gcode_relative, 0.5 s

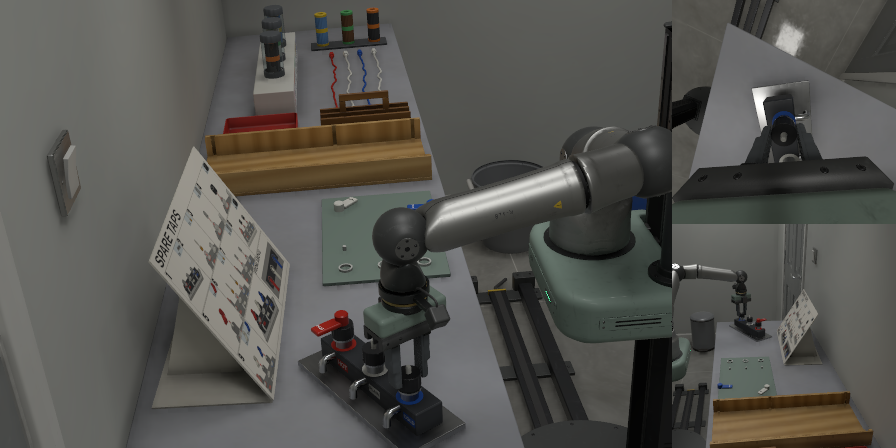R 417 430 894, 0 0 -100, 87 50 0, 35. Base. Camera 488 1516 1710, 1 -89 -46, -100 3 -8

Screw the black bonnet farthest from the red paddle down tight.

G91 G1 X0.0 Y0.1 Z-0.3 A0.0 B0.0 C-36.0 S44.6
